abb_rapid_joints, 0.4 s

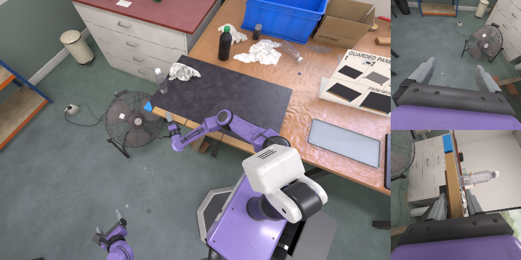R joints 68 21 69 66 -45 107 1, 686 -242 827, 82 -57 0, -1 0 100, 45. L joints 81 98 78 126 27 28 46, 518 378 906, 82 -14 -56, -16 -99 0, 94. Torso joints 718. Base. Camera 171 122 1823, 28 -34 -90, -82 -58 -4
T_ROB_R: MoveAbsJ [68.0,20.8,68.7,66.5,-45.1,106.8,0.7], vmax, fine, tool0;
T_ROB_R: g_MoveTo 44.9;
T_ROB_L: MoveAbsJ [80.7,98.1,78.2,126.0,26.7,28.1,46.2], vmax, fine, tool0;
T_ROB_L: g_MoveTo 94.0;
Set_torso [717.9];
Set_base [0.0,0.0,0.0];

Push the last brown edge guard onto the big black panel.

T_ROB_R: MoveAbsJ [68.1,12.5,69.4,64.7,-46.7,114.6,-6.1], vmax, fine, tool0;
T_ROB_R: g_MoveTo 72.8;
T_ROB_L: MoveAbsJ [80.7,98.0,78.0,126.0,26.3,28.1,46.5], vmax, fine, tool0;
Set_torso [718.7];
